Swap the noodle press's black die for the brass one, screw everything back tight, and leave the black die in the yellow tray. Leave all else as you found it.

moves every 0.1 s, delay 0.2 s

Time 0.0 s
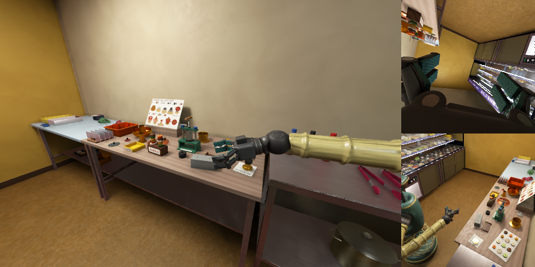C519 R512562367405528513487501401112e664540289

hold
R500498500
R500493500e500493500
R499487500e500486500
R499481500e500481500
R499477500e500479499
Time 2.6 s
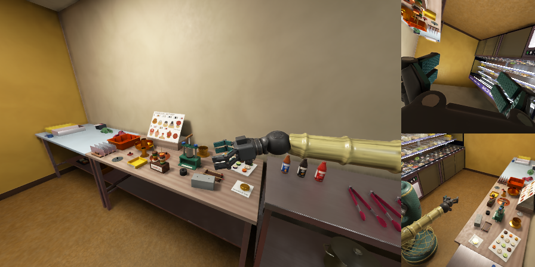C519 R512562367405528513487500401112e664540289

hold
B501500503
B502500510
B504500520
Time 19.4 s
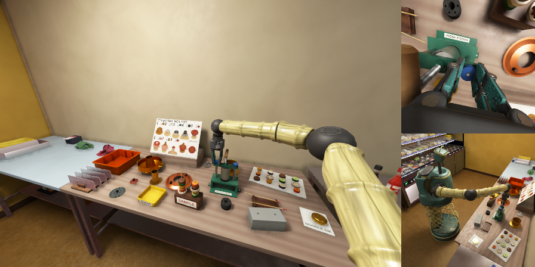C519 R524612441499600501403499526026e604543349

R500502500499452498512
R500502500500470499500
R499501500500490499500
hold
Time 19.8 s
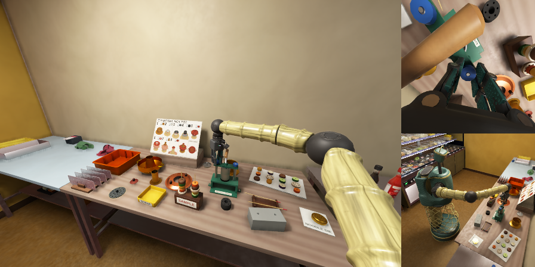C519 R524612441499600500413499451031e605548350

hold
hold
hold
hold
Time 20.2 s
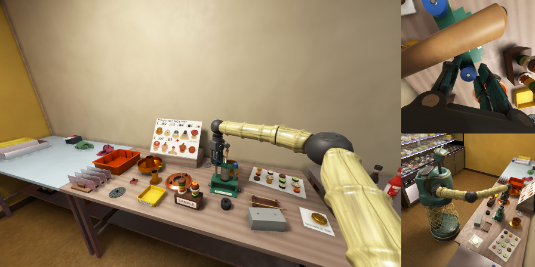C519 R524613441500600500418500443039e604548350

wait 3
R499499499
hold
hold
R500500500
R500500500500512500500
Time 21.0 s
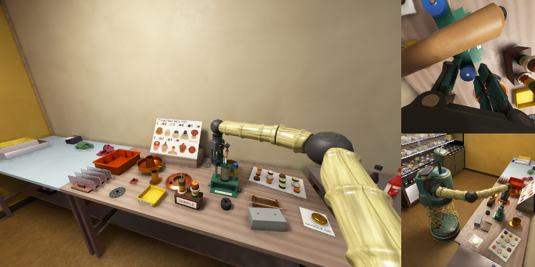C519 R524612441500600500418500443039e604547350

R500500500500533500500e499497499
R499499500501546500500
R499500499501550500500e498492498
R499499499501551500500
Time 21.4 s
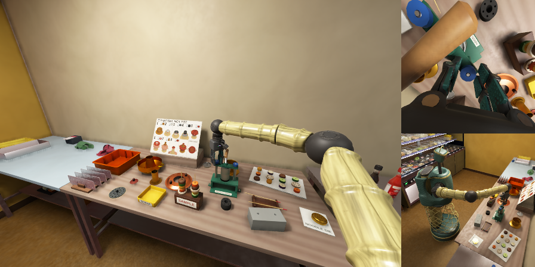C519 R524613441500600500404500473038e604547350

R500500500501551500500e497491498
R500499500501551501500
R500500500500551501500e497491497
R500499500500551500500
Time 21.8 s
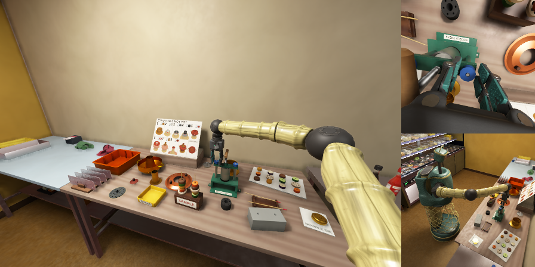C519 R524613441500600500413500549039e602542349

R500499500501551500500e495488497
R499499499501551500500
R500499499500551500500e494490498
R499499500500551500500
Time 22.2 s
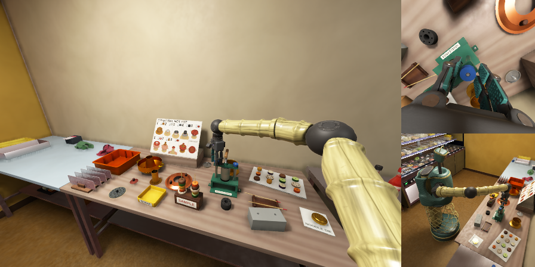C519 R524613441500600500473500596039e601537348

R500500500501551500500e494488497
R500499500501550500500
R499499499501551501500e492487497
R499499500501552500500
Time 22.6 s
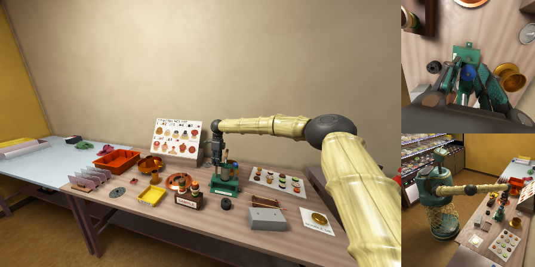C519 R524613441500600500549500587039e597532347

R500499500500553500500e489486496
R500499499500553500500
R500499500501553500500e489486496
R499499500501553500500
